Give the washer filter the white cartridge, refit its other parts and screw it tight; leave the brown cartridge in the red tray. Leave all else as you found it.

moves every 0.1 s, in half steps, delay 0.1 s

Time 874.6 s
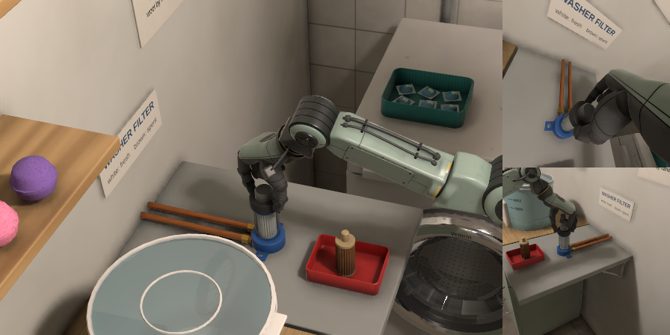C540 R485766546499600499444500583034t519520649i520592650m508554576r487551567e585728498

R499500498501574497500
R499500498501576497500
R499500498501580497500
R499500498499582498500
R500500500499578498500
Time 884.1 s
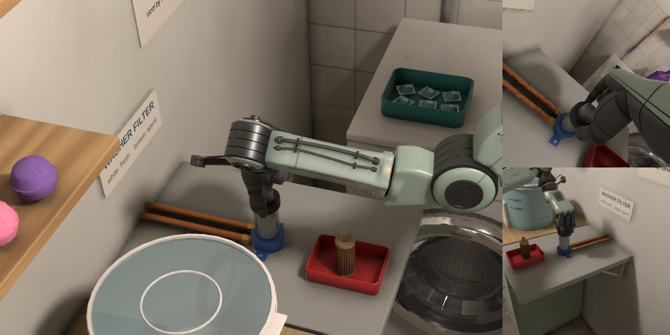C540 R484767546500600500523500597032t514521648i520591650m508554576r487552568e565718498

R502500499500504500500t508514498i500488498
R502500499500502500500t499500500i499500500
R500500500500502500500t500499500i499500500
R500498500500502500500i500501500
Rt501500500
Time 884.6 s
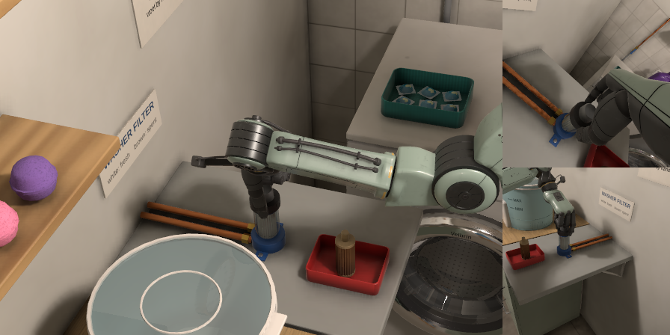C540 R484767546500600501522500598036t513518648i520593650m508554576r487552568e566718498

R502498499500500500500t501498500i500501500
R500494500500496500500t503494500i500505500m500499503r500499502
R500490500500492500500t504491500i499510500m500499507r500498506
R500482500500486500500t504491500i499511500m500498509r500497508
R502476499500478500500t503493500i500509500m500499508r500498508
R502470499500474500500i500504500m500500506r500499506
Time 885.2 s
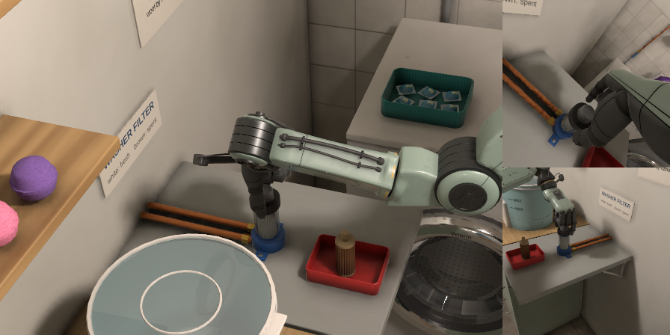C540 R484764546500600501513500599050t517509648i519605650m508552584r487549575e569720498

R500468500500470500500i500500499m500501504
R502468503500468500500i500499500
R509468506500466500500t501500500i500499500r500500501
R514470507500464500500
R517472511500464500500
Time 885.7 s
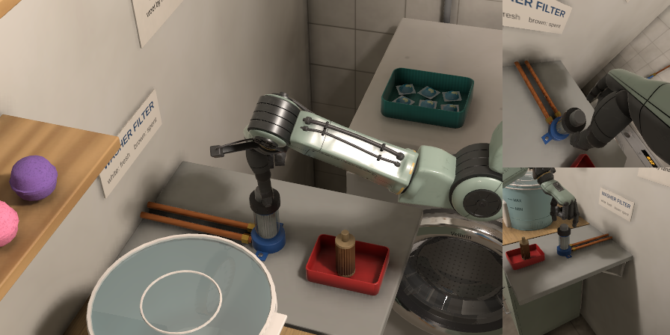C540 R485755546500600500483500599054t519506648i519606650m508552589r487548579e576724498

R519472511500464500500
R519472511500464500500
R519474511500464500500
R519474511500464500500
R517476511500468500500
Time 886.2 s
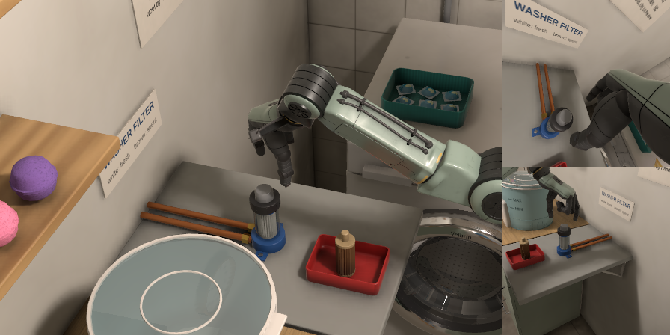C540 R491747549500600501450499587054t520506648i519606650m508552589r487548580e584728501

R513478508500472500500
R511486505499480498500
R507492503497488499500
R503494501498492501500
R501498502
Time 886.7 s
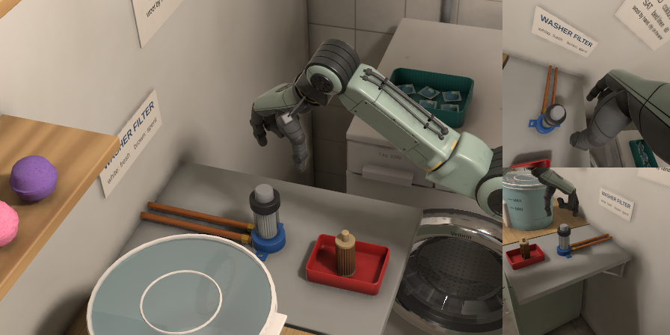C540 R493743551500600500433500574054t520506648i519606650m508552589r487548580e586728502

hold
hold
hold
hold
hold
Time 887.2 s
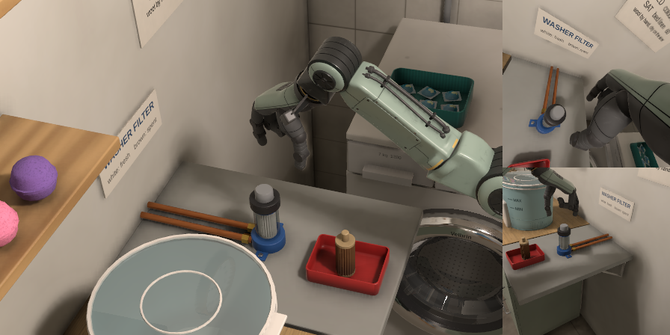C540 R494743551500600500433500574054t520506648i519606650m508552589r487548580e586728503

hold
hold
hold
hold
hold
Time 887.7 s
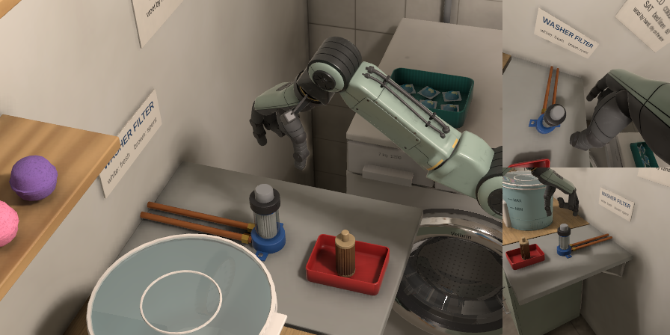C540 R494743551500600500433500574054t520506648i519606650m508552589r487548580e586728503

done
